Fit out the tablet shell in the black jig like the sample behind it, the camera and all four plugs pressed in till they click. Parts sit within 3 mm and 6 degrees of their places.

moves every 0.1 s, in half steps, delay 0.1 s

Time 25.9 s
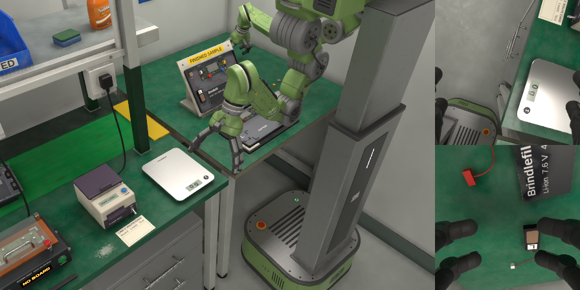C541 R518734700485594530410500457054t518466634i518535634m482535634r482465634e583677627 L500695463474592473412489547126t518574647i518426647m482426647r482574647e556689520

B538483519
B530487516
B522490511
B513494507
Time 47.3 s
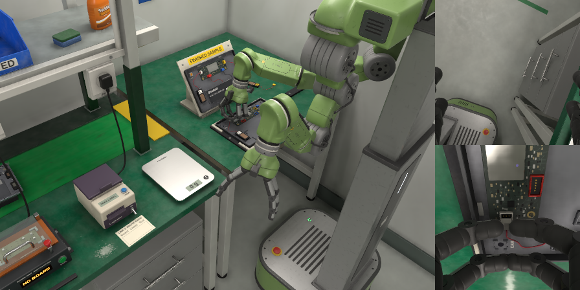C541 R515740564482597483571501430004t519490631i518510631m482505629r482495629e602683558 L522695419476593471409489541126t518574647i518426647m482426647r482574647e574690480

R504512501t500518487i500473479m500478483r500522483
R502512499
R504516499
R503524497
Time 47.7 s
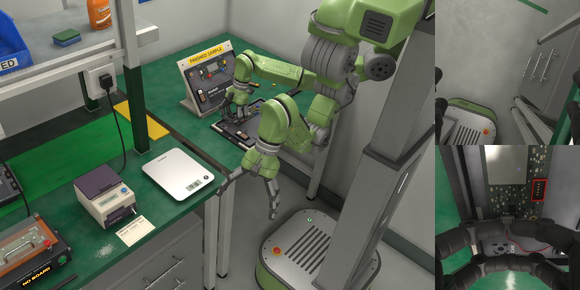C541 R515741564481597483571502430004t519490631i518510631m482505629r482495629e602683558 L522695419475593471409489541126t518574647i518426647m482426647r482574647e574690480

hold
hold
R504510499
R504500501
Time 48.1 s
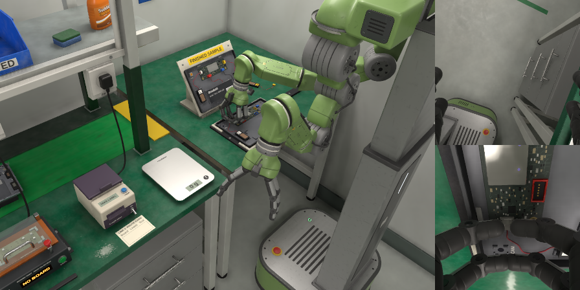C541 R515741564481597483571502430004t519490630i518510631m482505629r482495629e602683558 L522695419475593471409489541126t518574647i518426647m482426647r482574647e574690480

R504498501498500501500
hold
hold
Rt500514491i500478485m500482488r500517488
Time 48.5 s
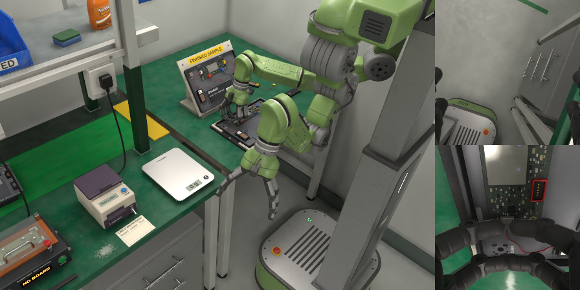C541 R515741564481597483571501430004t519490631i518510632m482505629r482495629e603684558 L522695419476593471409489541126t518574647i518426647m482426647r482574647e574690480

Rt500505497i500492496m500493497r500507497
Rt500499500i500501500m500500501r500500501
Rm500501500r500499500
Rt500498500i500503500m500501499r500498499
Rt500497500i500503500m500502499r500498499
Rt500495500i500505500m500507500r500494500
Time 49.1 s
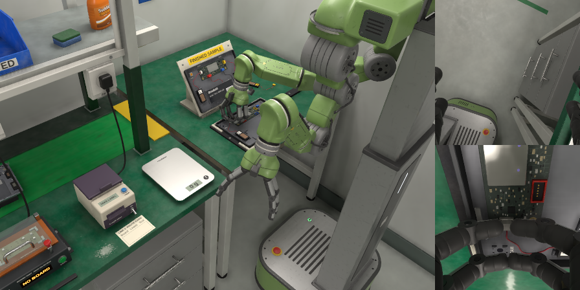C541 R516741564481597483571501430007t519488631i518511632m482507630r482493630e603684558 L522695419476593471409489541126t518574647i518426647m482426647r482574647e574690480

Rt500497500r500494501
Ri500502499m500506501r500495501
Rr500497501
hold
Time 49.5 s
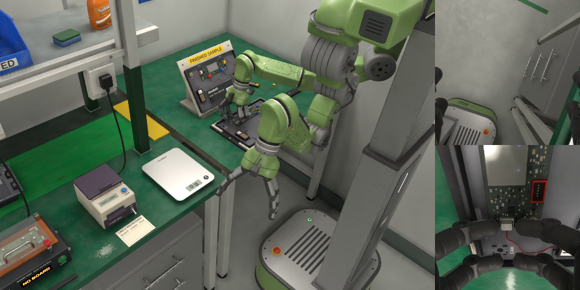C541 R516741564481597483571501430014t519485631i518515631m482514630r482486630e603684558 L522695419476593471409489541126t518574647i518426647m482426647r482574647e574690480

hold
Rr500499500
hold
R502498499
R502494499503500497500
R499490498508500491500
R497494497516500483500
